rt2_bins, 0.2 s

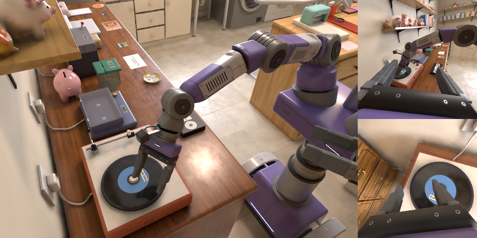R 750 -48 128, 52 30 -80, 50 -86 0, 72. L 454 147 335, 45 -89 -7, -87 -41 -28, 94. Camera 859 302 706, -35 -63 -69, -89 46 3

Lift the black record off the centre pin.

0 127 128 114 129 129 128 61 128 128 128 128 128 128 0
